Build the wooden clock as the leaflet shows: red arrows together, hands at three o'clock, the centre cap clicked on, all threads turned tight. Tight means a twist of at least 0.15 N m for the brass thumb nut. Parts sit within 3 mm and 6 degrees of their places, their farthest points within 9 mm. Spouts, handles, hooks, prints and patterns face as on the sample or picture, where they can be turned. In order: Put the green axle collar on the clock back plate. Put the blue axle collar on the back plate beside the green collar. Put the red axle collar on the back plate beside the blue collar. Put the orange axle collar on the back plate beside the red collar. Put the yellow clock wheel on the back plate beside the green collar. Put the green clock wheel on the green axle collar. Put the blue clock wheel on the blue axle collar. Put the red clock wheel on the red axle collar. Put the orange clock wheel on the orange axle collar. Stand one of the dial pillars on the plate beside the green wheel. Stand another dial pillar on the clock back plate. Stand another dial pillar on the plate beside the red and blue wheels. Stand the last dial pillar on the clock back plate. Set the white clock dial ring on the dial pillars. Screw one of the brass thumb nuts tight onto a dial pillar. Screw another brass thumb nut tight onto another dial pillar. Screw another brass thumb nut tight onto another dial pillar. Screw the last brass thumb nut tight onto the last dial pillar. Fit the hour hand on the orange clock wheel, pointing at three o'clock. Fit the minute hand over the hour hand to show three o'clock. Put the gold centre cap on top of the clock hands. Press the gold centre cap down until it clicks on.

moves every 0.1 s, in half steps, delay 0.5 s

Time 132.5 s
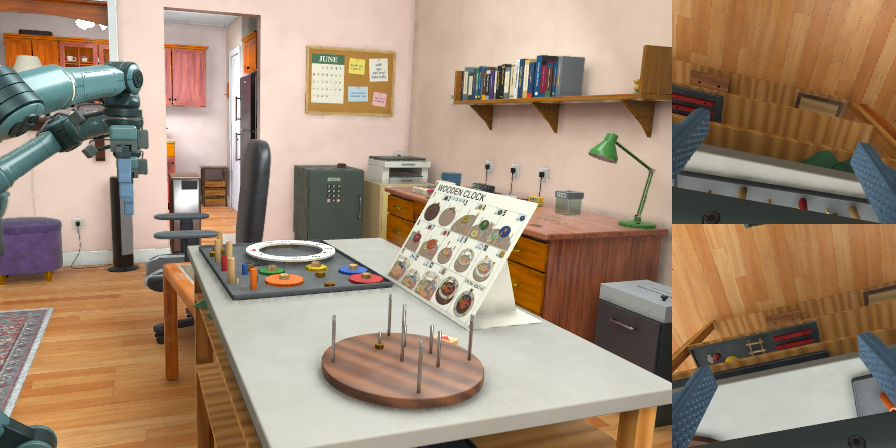C510 R396538534500600499467501594110e380497463 L374557599500600501467499594110e316513646

hold
R500496500 L500496500
R500486500e500486500 L500486500e500486500
R500474500e500472500 L500474500e500472500
R500462500e500462500 L500462500e500462500
R500452500e499458502 L500452500e500458500
R500448500e499456502 L500448500e501456498
R500456500e500458500 L500456500e500458500
R500458500e500458500 L500458500e500458500
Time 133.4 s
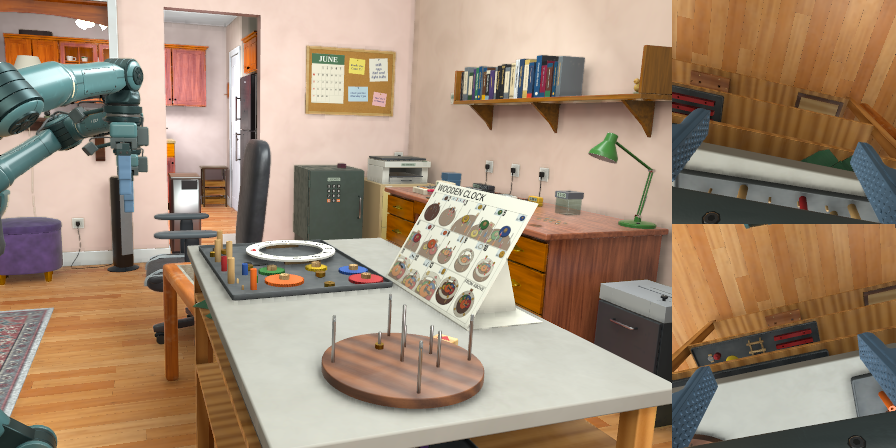C510 R396536534500600499467501594110e380496463 L374555599500600501467499594110e316512646

R500458500e500458500 L500458500e500458500
R500458500e500458500 L500460500e500458500
R500462500e500460500 L500462500e500460500
R500460500e500460500 L500460500e500460500
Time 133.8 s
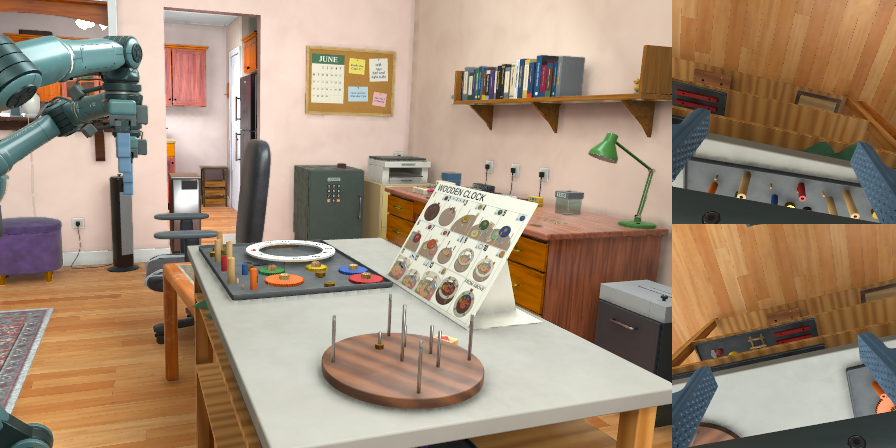C510 R396527534500600499467501594110e380486463 L374546599500600501466499594110e316503646

R500462500e500460500 L500462500e500460500
R500462500e500460500 L500460500e500460500
R500460500e500460500 L500460500e500460500
R500462500e501460498 L500462500e500460500
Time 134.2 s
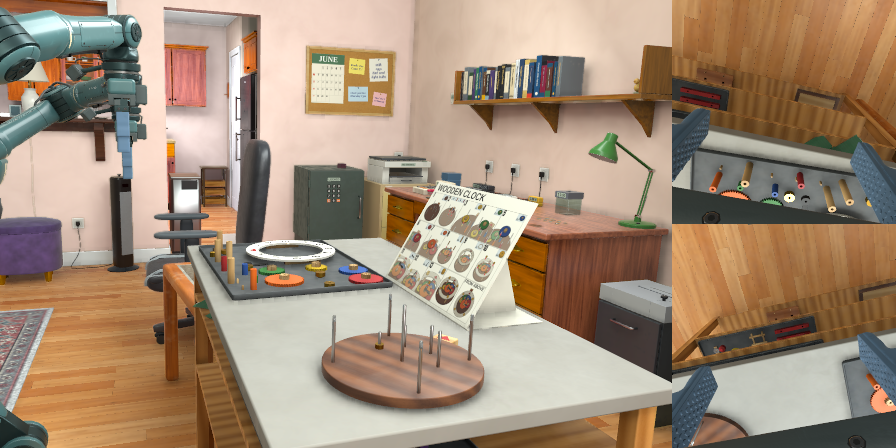C510 R396516534500600499467501594110e380477463 L374535599500600501466499594110e316494646

R500472500e503462497 L500472500e500462503
R500486500e503476497 L500486500e500476503
hold
hold
